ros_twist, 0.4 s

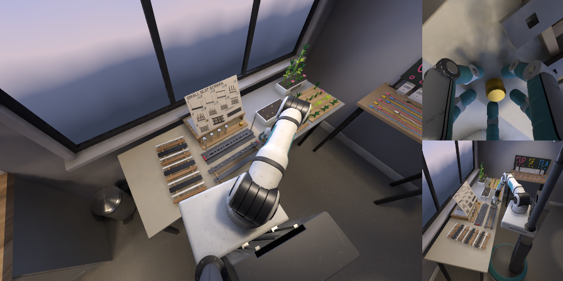R 442 -489 20, 14 6 -99, 98 15 14, 51, tips 0 -33 146, 31 -10 147, 20 28 147, -19 27 147, -31 -10 146. Base. Camera 7 154 1015, 50 -22 -83, -41 -91 0

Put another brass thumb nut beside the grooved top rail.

twist: {linear: {x: -0.006, y: 0.013, z: 0.073}, angular: {x: 0.00, y: 0.00, z: 0.00}}
gripper: {position: 0.061}
thumb: {thumb_x: 0.000, thumb_y: -0.017, thumb_z: 0.000}
index: {index_x: 0.015, index_y: -0.005, index_z: 0.000}
middle: {middle_x: 0.009, middle_y: 0.012, middle_z: 0.000}
ring: {ring_x: -0.009, ring_y: 0.012, ring_z: 0.000}
little: {little_x: -0.015, little_y: -0.005, little_z: 0.000}
cmd_vel: {linear: {x: 0.000, y: 0.000}, angular: {z: 0.000}}
